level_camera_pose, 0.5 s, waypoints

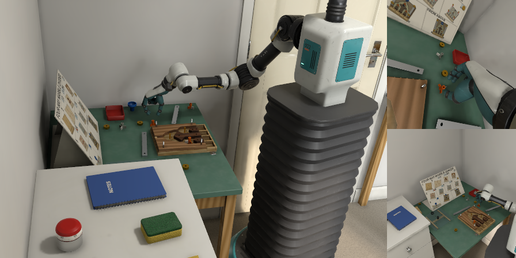R -124 910 1757, 0 100 0, -98 0 20, 28, tips 15 26 124, 23 68 125, 6 68 126, -10 40 66, -21 39 60. Base. Camera 978, 3 49 87, 100 -6 0
R469728689500600500402500520028t500500500i500500500m500500500r500500500l500500500 B500500500

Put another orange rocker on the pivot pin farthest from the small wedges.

R469737689500600500402500519028t500499500l499500499
